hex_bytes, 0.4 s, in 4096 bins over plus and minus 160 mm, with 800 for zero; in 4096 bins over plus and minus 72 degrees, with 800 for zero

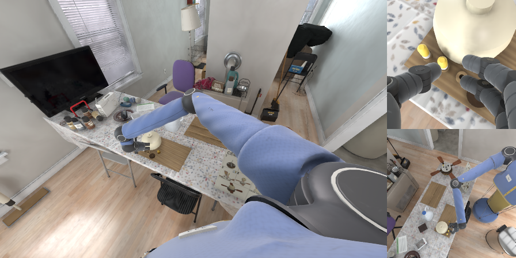R -400 841 615, -9 81 57, 99 4 9, 26, tips 0 -25 177, 15 23 178, -15 23 178. Base. Head -23 46. Camera 1699, 0 72 69, 100 0 0

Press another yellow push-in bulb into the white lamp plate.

74A7118E27DA8217E1D488008008008008008008008008008007FF7FF800800
